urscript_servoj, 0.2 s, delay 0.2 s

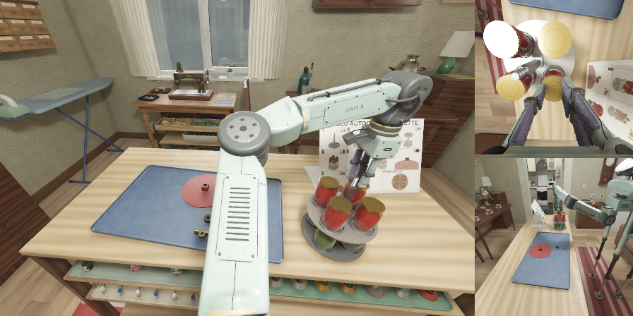R joints -9 113 84 80 -112 -100 14, 683 -315 210, 0 0 -100, 100 3 0, 30. Torso joints 617. Base. Camera 244 6 564, 82 6 -57, 7 -100 0
servoj([-0.1528, 1.9784, 1.4601, 1.3922, -1.9601, -1.7442, 0.2415])
rq_move(192)
set_torso([0.617])
set_base([0.000, 0.000, 0.0000])

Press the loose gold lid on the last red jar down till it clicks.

servoj([-0.1557, 1.9483, 1.4735, 1.4135, -1.9365, -1.7222, 0.2336])
set_base([0.000, 0.000, -0.0004])
